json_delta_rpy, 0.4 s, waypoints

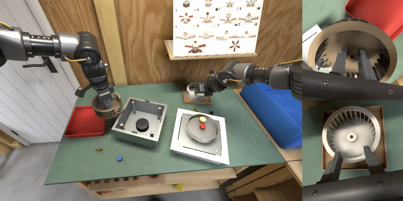R 737 -301 75, 56 5 -83, 9 -100 0, 45. L 553 204 162, 0 0 -100, 87 49 0, 23. Base. Head 0 47. Camera 130 -1 648, 68 0 -73, 0 -100 0

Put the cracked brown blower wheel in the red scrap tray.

{"right": {"position": {"x": 48.5, "y": 5.6, "z": -2.7}, "rotation": {"roll": 0.5, "pitch": -2.0, "yaw": 0.0}}, "left": {"position": {"x": 14.1, "y": 126.9, "z": -72.8}, "rotation": {"roll": 0.1, "pitch": 0.0, "yaw": 0.1}, "grip": 0.00}}
